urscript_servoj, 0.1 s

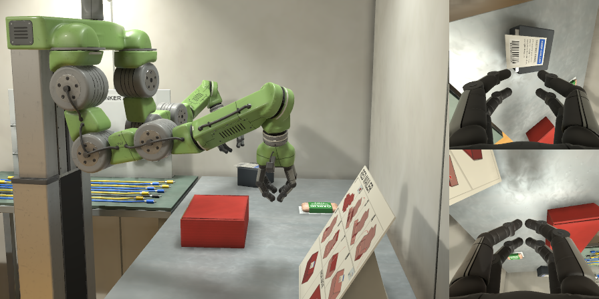R joints 4 15 75 25 136 155 -59, 581 -143 181, -1 34 -94, -100 1 1, 4, tips 18 -10 146, 18 9 147, -18 9 146, -18 -10 147. L joints 77 14 72 25 154 141 -137, 309 662 155, 44 -12 -89, 86 -24 45, 44, tips 18 30 146, 18 -30 147, -18 -30 146, -18 30 147. Torso joints 681. Base. Camera 741 -1498 531, -21 96 -17, 98 21 -1
servoj([0.0653, 0.2577, 1.3148, 0.4413, 2.3738, 2.7046, -1.0362]) # right
rq_move(248) # right
set_thumb([0.018, -0.010, 0.146]) # right
set_index([0.018, 0.009, 0.147]) # right
set_middle([-0.018, 0.009, 0.146]) # right
set_ring([-0.018, -0.010, 0.147]) # right
servoj([1.3381, 0.2395, 1.2604, 0.4285, 2.6942, 2.4547, -2.3889]) # left
rq_move(167) # left
set_thumb([0.018, 0.030, 0.146]) # left
set_index([0.018, -0.030, 0.147]) # left
set_middle([-0.018, -0.030, 0.146]) # left
set_ring([-0.018, 0.030, 0.147]) # left
set_torso([0.681])
set_base([0.000, 0.000, 0.0000])

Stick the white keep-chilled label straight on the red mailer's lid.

set_thumb([0.018, -0.010, 0.147]) # right
set_index([0.018, 0.010, 0.147]) # right
set_middle([-0.018, 0.010, 0.146]) # right
servoj([1.3413, 0.2149, 1.1716, 0.5193, 2.7956, 2.3180, -2.3019]) # left
rq_move(155) # left
set_thumb([0.018, 0.033, 0.147]) # left
set_index([0.018, -0.033, 0.147]) # left
set_middle([-0.018, -0.033, 0.146]) # left
set_ring([-0.018, 0.033, 0.147]) # left
